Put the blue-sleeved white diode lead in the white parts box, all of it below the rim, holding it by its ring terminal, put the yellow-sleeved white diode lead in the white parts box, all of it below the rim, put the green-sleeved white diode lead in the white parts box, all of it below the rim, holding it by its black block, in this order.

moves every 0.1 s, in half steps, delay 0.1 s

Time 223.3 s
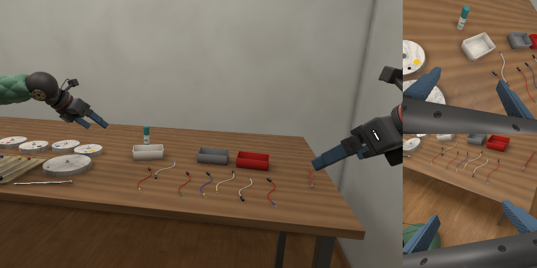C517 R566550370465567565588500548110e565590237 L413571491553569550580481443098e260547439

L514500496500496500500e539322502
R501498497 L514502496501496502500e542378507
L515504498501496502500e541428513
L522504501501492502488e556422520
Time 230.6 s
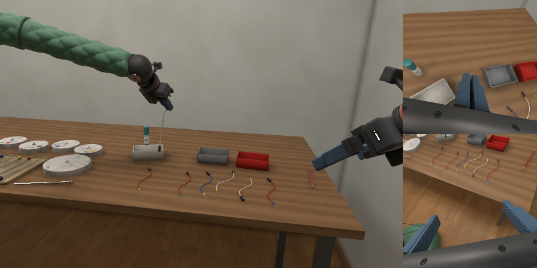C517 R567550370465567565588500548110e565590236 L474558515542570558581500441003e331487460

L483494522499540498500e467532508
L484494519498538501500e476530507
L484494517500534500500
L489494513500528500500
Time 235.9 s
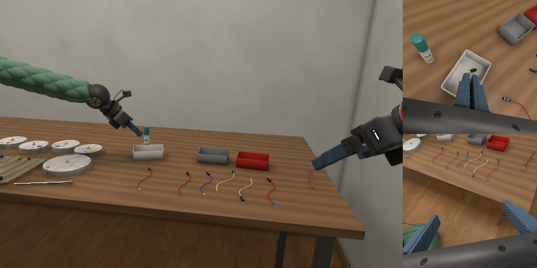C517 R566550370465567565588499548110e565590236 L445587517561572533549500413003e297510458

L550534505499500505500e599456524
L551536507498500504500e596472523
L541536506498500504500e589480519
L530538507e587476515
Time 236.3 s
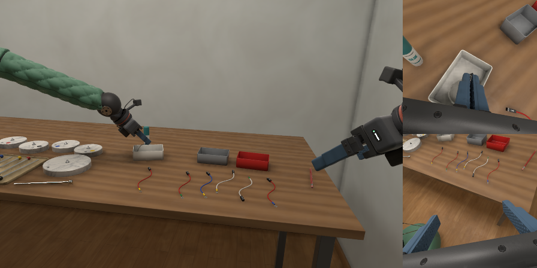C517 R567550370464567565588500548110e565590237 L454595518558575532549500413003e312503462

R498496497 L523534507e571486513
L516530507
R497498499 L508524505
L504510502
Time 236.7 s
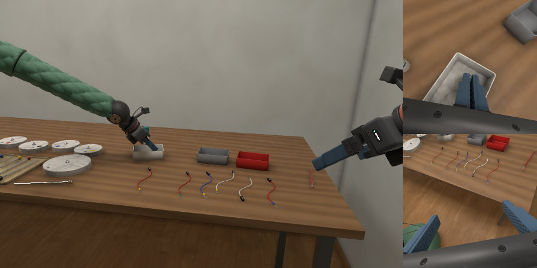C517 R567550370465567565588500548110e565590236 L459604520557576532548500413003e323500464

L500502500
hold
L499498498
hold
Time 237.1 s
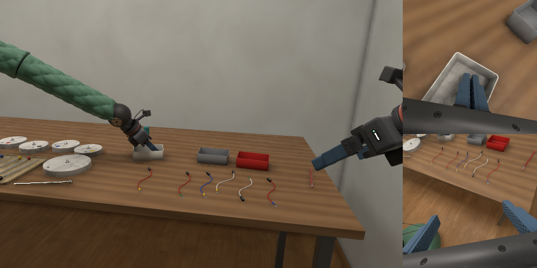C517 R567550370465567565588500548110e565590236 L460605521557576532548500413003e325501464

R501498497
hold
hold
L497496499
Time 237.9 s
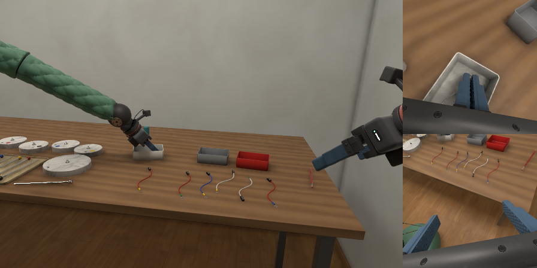C517 R567550370465567565588500548110e565590236 L460605521557576532549500413003e325501464

L498496497500500500514
L498494497
hold
hold
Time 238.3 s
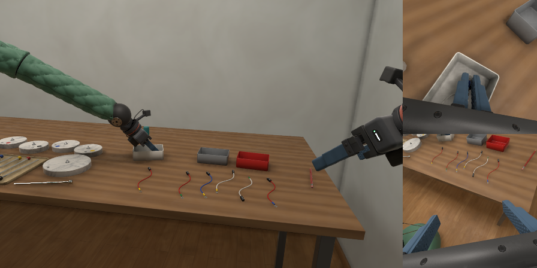C517 R567550370465567565588500548110e565590236 L460605521557576532549500413017e325501464

hold
hold
hold
R492502507500502500497 L499486498
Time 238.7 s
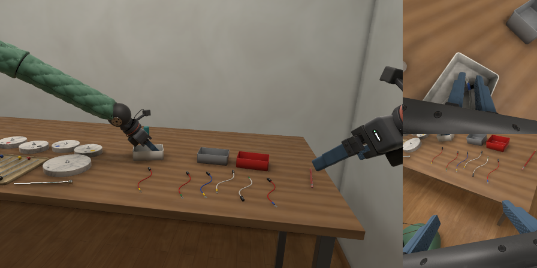C517 R567550370465567565588500548110e565590236 L460605521557576532549500413017e324501464

R484508519500504500489 L498472497
R471520537500508500500 L496452498
R461530554500512500480 L490436499502498499503
R449540571499514498500 L472430503502496499500
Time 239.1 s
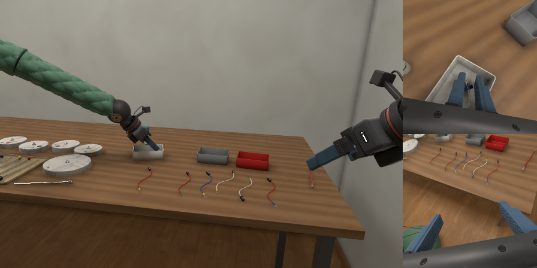C517 R564552374467567566589500545099e565591238 L460600521557576532549500413017e323499463

R443544579499516498490 L449434508502494499507
R439546584500518500500 L421446513501490497500
R442546582498518501489 L403460517501486497505
R441548580497518499500e485538575 L390470520502484499500e411530477
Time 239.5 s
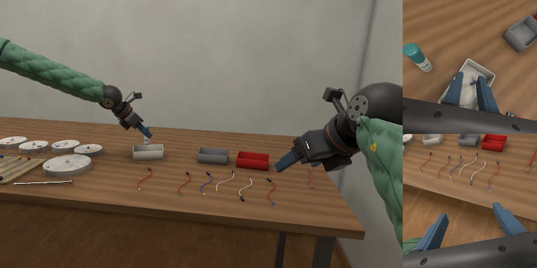C517 R553562390474568569594500535079e563596249 L450587523557574535553500415024e310497459

R440550583500518500490 L387470522502484499506e405544474
R440548583500518500500 L386472520502484499500
R444546581499518498490 L390470520503484498505
R444546581499518498500 L389468518503482498500
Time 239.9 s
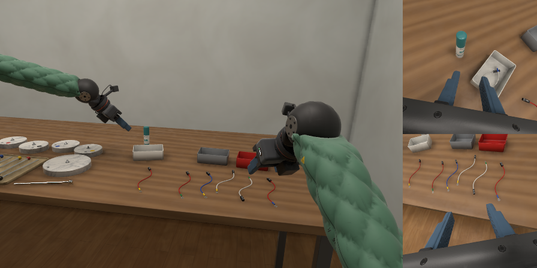C517 R540573408483569571597500523058e560603264 L427582528553573542562500421035e287506452

R446546577500518500491 L386470520502482499505
R451544570500516500500 L390472520502484499500
R458540558500514500494 L398474517502486499503
R462540553500512500500 L403474514502486499500
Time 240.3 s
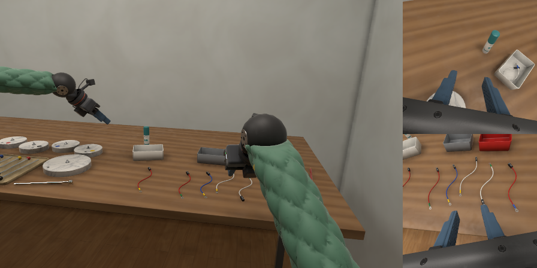C517 R529582424492569572599500510039e555608279 L404576532549572549571500429045e266526443

R465538550500510500495 L411476515502486499500e466640471
R467534546500510500500 L430482512502490499500e482592478
R470532539500510500500 L452486506502492499500
R480524529500508500500 L475488501
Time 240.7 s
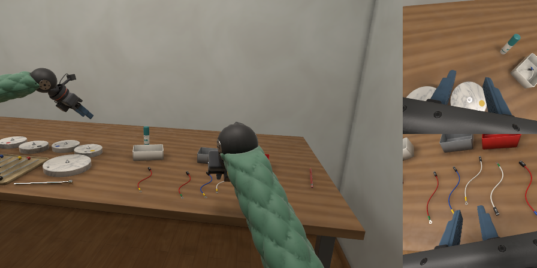C517 R521591436498570572600500503028e550613289 L386573535546571554577499436048e258558436

R487514517
R492506507500502500500
hold
hold
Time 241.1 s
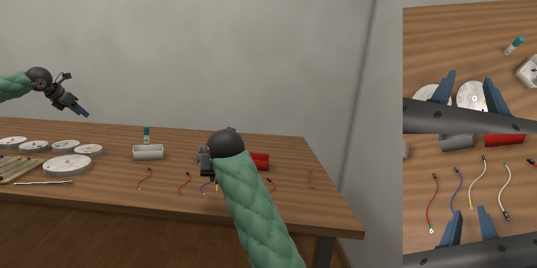C517 R518595440501570572600500499028e547615293 L383572536545570555578500437048e257562435

hold
R501496497
L501496497
hold
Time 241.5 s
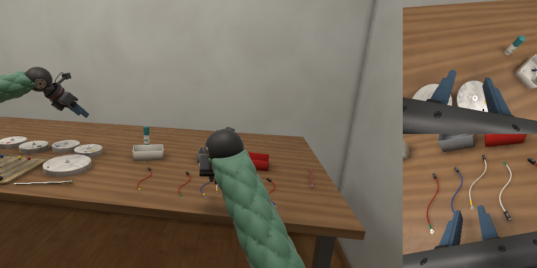C517 R518595441501570572600500499028e547615293 L382572536545570555578500437048e257562435

R501494495
L500496496
hold
hold
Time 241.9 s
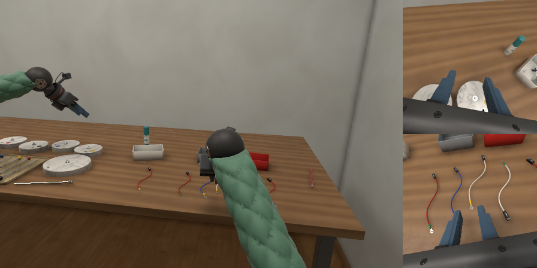C517 R518595440501570572600500499028e547615293 L383572536545570555578500437048e257562435

hold
R499504505
R499512514
R500528531500498500500
R500538542
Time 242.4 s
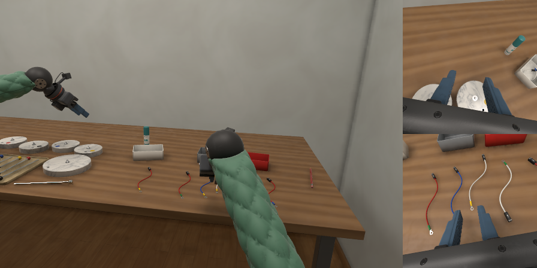C517 R518596442501570571600500499028e546615294 L382572536545570555578500437048e257562435

R498542543499498498500
R498538536
R499530526
R501522513
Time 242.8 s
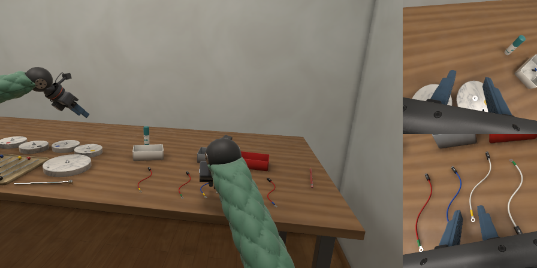C517 R518605451500570571600500500028e543617299 L383572536545570555578500437048e257562435

R499512505
R499506503
L501496497
hold
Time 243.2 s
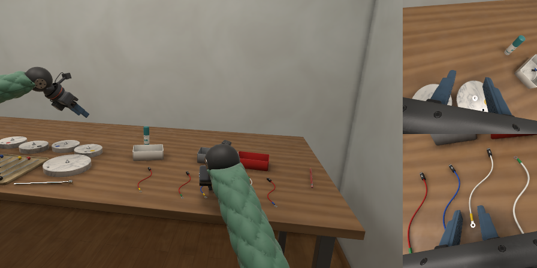C517 R518609453500570571600500500028e542619300 L382572536545570555578500437048e257562434

R501498497500500500472
hold
hold
L500496496
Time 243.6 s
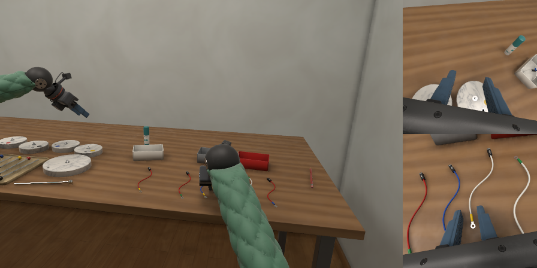C517 R518609453500570571600500500015e542619300 L383572536545570555578500437048e257561435

hold
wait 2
R501494497
R499488498
R498476501
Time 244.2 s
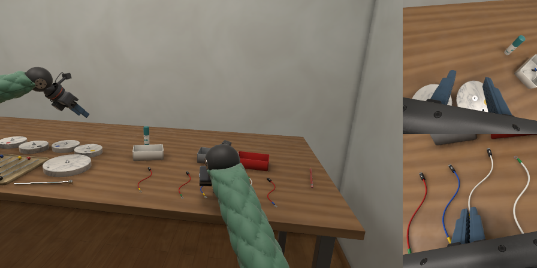C517 R518609453500570571600500500004e542618300 L383572536545570555578500437048e257562435

R499464505503502501500
R497446511503506501500
R495430515502510499500
R495412522502512499500e492464561
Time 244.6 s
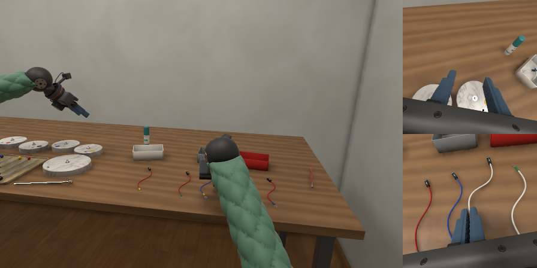C517 R517603455501570572600500498004e542616303 L383572536545570555578500437048e257562435

R493402527500514500500e490458569
R494394532502516499500
R492392533502516499500
R486398534502516499500
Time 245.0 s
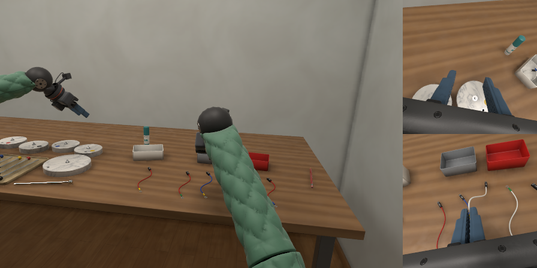C517 R516583461509569571599499489004e542607316 L383572536545570555578500437048e257562435

R480406536502516499500
R467422539502516499500
R455440541503516501500
R439456546503516501500
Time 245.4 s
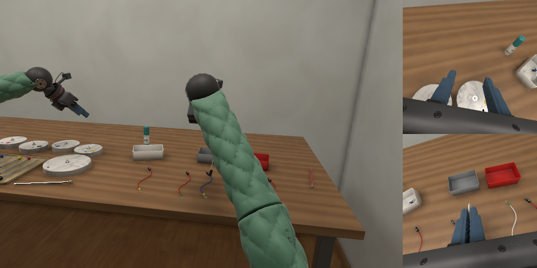C517 R512565469517569571597499477004e539595330 L383572536545570555578500437048e257562435

R427470549502516499500
R417482553502516499500e456452571
R408490556503516498500e466430567
R408492553503516498500e467420565
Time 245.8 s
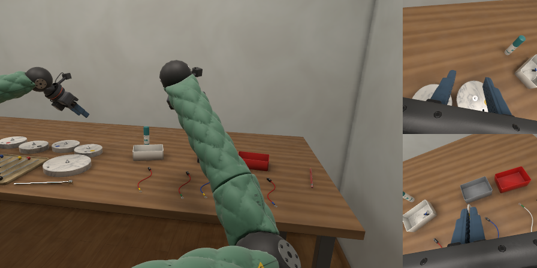C517 R497559480525568569594500466004e530586345 L383572536545570555578500437048e257562435

R410494552502516499500e458420565
R411492554503516501500e450412568
R408492553503516501500e439414570
R410492552501514502500e434410566
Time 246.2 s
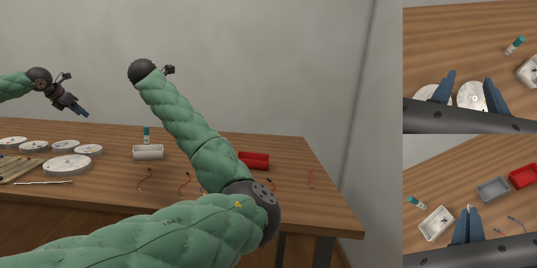C517 R478558492534566566589499455004e523568357 L383572536545570555578500437048e257562435

R407494554501514502500e424398567
R410492552502514499500e415404564
R412492551502514499500e402420562 Le504484507
R415492549503514501500e396428556
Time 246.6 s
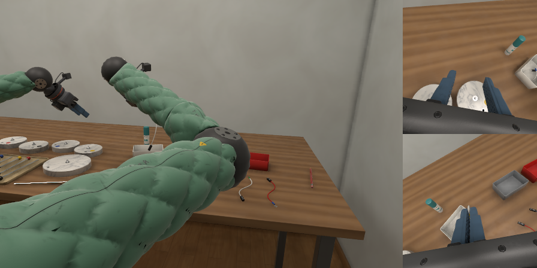C517 R459558504542566563584499445004e510548370 L382572536545570555578500437048e257561435

R422490545503514501500e391448552
R436492534502512499500e399478545
R448494527500508500500e411496538
R468496517501504502500
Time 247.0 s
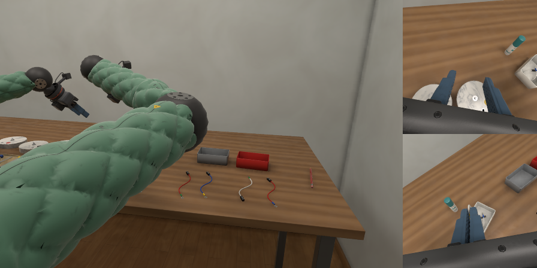C517 R443557514548565559578500437004e490536379 L382572536545570555578500437048e257561435

R480496510503502501500
R492496502502502499500
hold
R498496497
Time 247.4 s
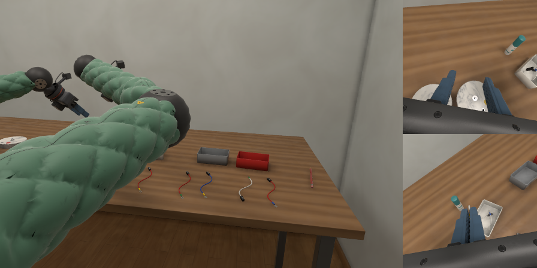C517 R438557517549565558576500435004e484535382 L383572536545570555578500437048e257561435

R500496496
hold
hold
hold
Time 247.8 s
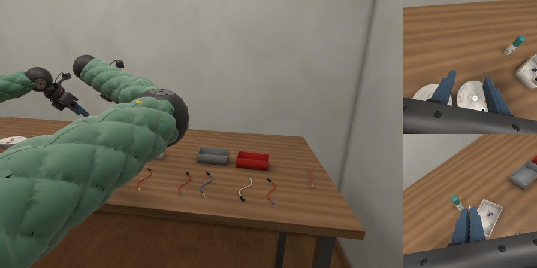C517 R438557517550565558576500435004e483535382 L382572536545570555578500437048e257561435

hold
hold
hold
hold
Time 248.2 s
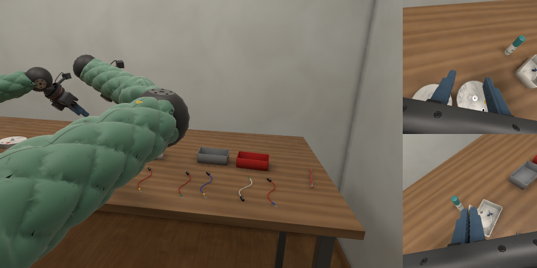C517 R438557517550565558576500435004e483535382 L382572536545570555578500437048e257561435

hold
hold
hold
hold
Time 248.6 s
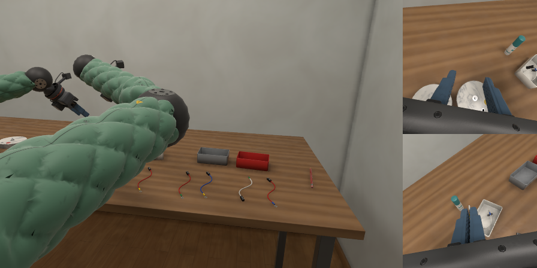C517 R438557517550565558576500435004e483535382 L383572536545570555578500437048e257561435

hold
hold
hold
hold
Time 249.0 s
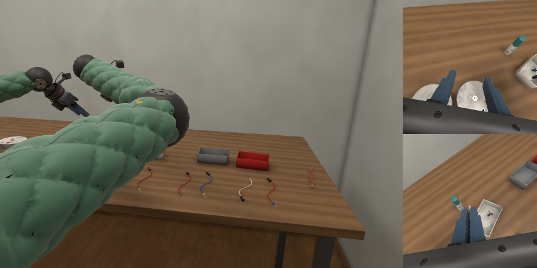C517 R438557517550565558576500435004e483535382 L383572536545570555578500437048e257561435

hold
hold
hold
hold
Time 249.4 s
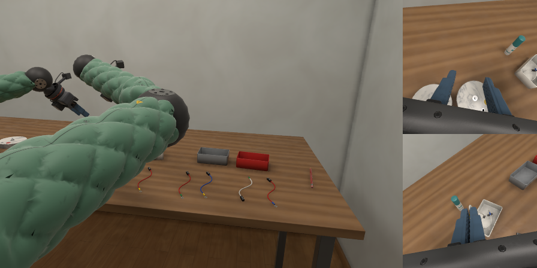C517 R438557517550565558576500435004e483535382 L383572536545570555578500437048e257561435

hold
hold
hold
hold
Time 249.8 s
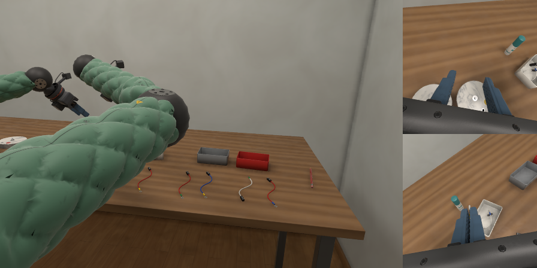C517 R438557517550565558576500435004e483535382 L383572536545570555578500437048e257561435

hold
hold
hold
hold
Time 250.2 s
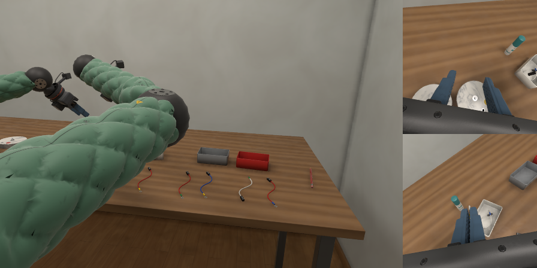C517 R438557517550565558576500435004e483535382 L383572536545570555578500437048e257561435

hold
hold
hold
hold
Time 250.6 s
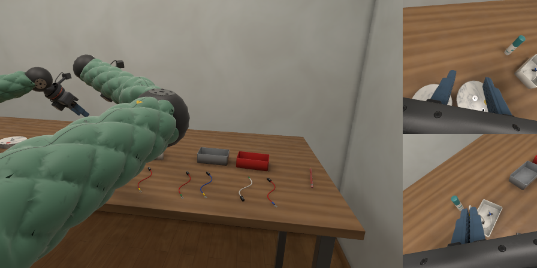C517 R438557517550565558576500435004e483535382 L383572536545570555578500437048e257561435

hold
hold
hold
hold
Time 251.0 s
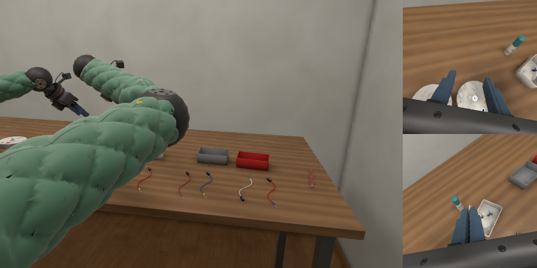C517 R438557517550565558576500435004e483535382 L383572536545570555578500437048e257561435

hold
hold
hold
hold
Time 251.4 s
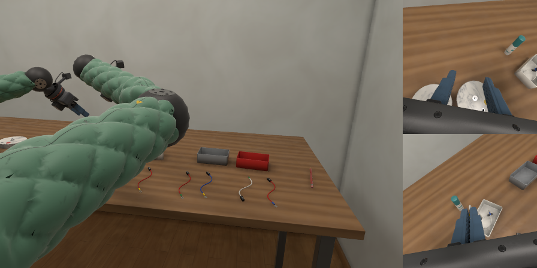C517 R438557517550565558576500435004e483535382 L383572536545570555578500437048e257561435

hold
hold
hold
hold
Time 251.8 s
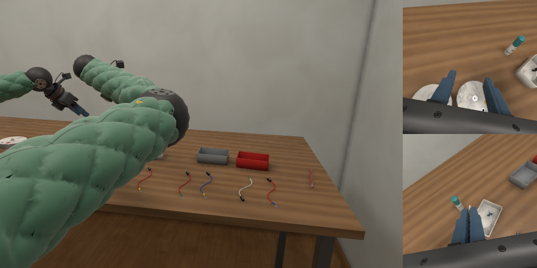C517 R438557517550565558576500435004e483535382 L383572536545570555578500437048e257561435

hold
hold
hold
hold
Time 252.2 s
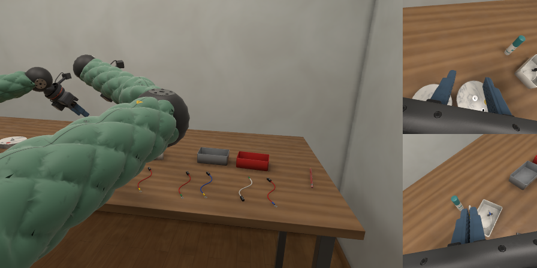C517 R438557517550565558576500435004e483535382 L383572536545570555578500437048e257561435

hold
hold
R500504496
R498514497
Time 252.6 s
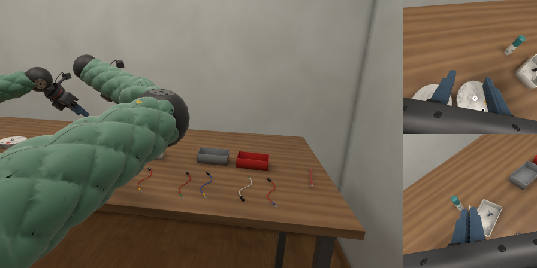C517 R438557517550565558576500435004e483535382 L383572536545570555578500437048e257561435

R497532499
R500544500
R511552503
R526548505
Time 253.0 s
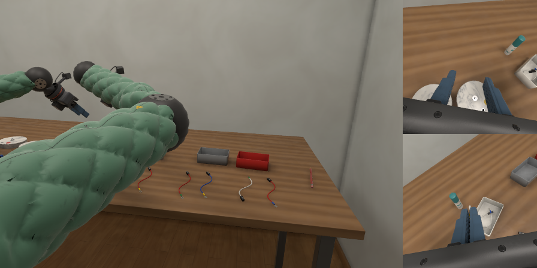C517 R437563518550565558576500435004e483539382 L383572536545570555578500437048e257561435

R549538508
R562528509
R567526511499500503500
R567528511
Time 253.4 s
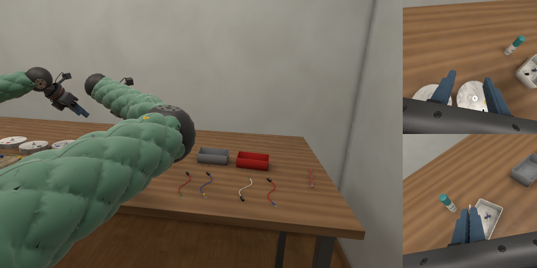C517 R446572520550565558576500435004e487543381 L383572536545570555578500437048e257561435

R566536509497500502500
R555542509495498503500
R541546506494500506500
R523544503492500507500
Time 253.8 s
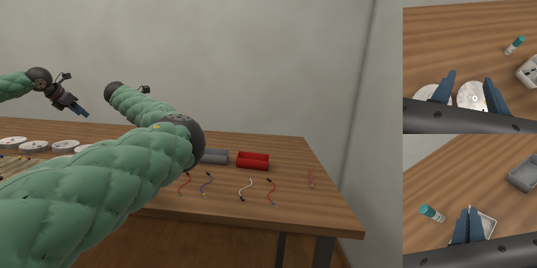C517 R459580523548567556576500435004e492548379 L383572536545570555578500437048e257561435

R492542498491500508500
R469540495489500509500
R452538494489500509500
R449536493491500508500
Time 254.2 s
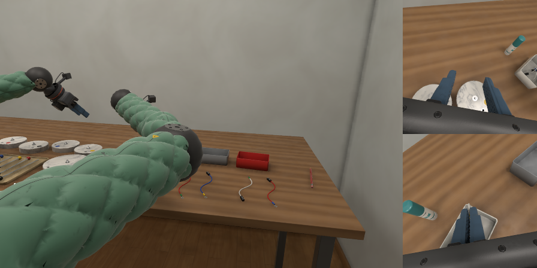C517 R459590523544574551576500435004e489552380 L383572536545570555578500437048e257561434

R451538492492500507500
R461538493494500506500
R471532494
R480528494
